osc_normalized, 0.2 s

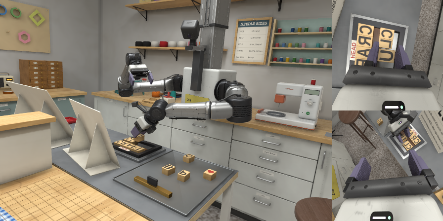R 471 -36 307, 11 77 -63, 98 -20 -8, 94. L 575 113 81, 19 -65 -74, -96 -28 0, 41. Base. Camera 1122 1004 409, -61 -77 -20, -79 61 6

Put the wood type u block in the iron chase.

[0.000, 0.000, 0.000, 0.000, 0.000, 0.000, -1.00, 0.000, 0.000, -0.039, 0.000, 0.000, 0.000, 0.37, 0.000, 0.000, 0.000]
